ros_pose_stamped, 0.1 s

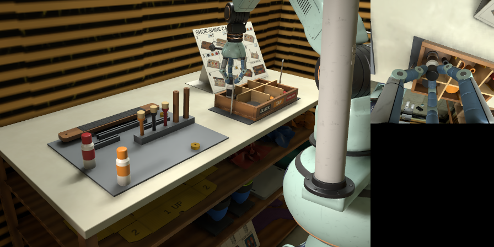R 493 -253 122, -1 1 -100, -20 -98 -1, 21, tips 0 -19 147, 16 9 146, -15 9 146. Base. Camera -281 782 527, 64 -64 -43, -70 -71 2
pose: {position: {x: 0.4932, y: -0.2535, z: 0.1222}, orientation: {x: -0.995, y: 0.101, z: 0.006, w: 0.005}}
gripper: {position: 0.0208}
thumb: {thumb_x: 0.0000, thumb_y: -0.0189, thumb_z: 0.1466}
index: {index_x: 0.0164, index_y: 0.0090, index_z: 0.1460}
middle: {middle_x: -0.0153, middle_y: 0.0088, middle_z: 0.1465}
base: {forward: 0.0000, left: 0.0000, turn_left: 0.000}

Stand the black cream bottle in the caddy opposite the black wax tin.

pose: {position: {x: 0.4931, y: -0.2535, z: 0.1165}, orientation: {x: -0.995, y: 0.101, z: 0.006, w: 0.005}}
gripper: {position: 0.0058}
thumb: {thumb_x: 0.0000, thumb_y: -0.0079, thumb_z: 0.1420}
index: {index_x: 0.0042, index_y: 0.0014, index_z: 0.1399}
middle: {middle_x: -0.0023, middle_y: -0.0007, middle_z: 0.1387}
base: {forward: 0.0001, left: 0.0001, turn_left: 0.001}
